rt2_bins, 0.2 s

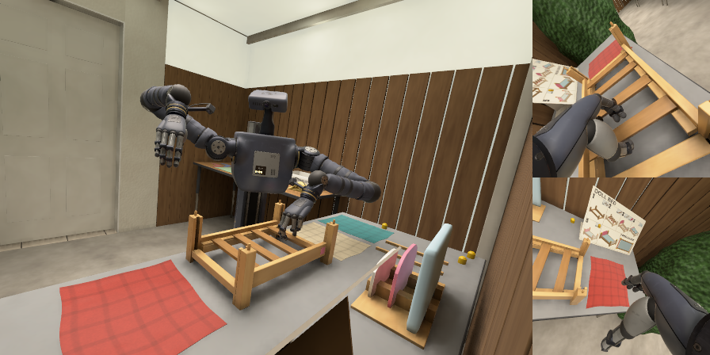R 443 -360 293, 0 0 -100, 100 0 0, 96, tips 15 -12 123, 21 106 124, 4 106 125, -13 107 122, -28 104 102. L 443 32 69, 1 0 -100, -51 86 0, 42, tips 15 -18 124, 24 -76 125, 6 -76 125, -10 -40 66, -21 -40 59. Base. Camera 1195 -282 390, -95 26 -16, 24 96 13

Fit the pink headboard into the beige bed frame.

0 128 128 128 128 128 128 0 128 128 128 128 128 128 128 128 128 128 128 128 128 128 128 128 128 144 128 128 128 142 128 128 128 128 128 128 128 128 128 128 128 128 128 128 128 128 128 128
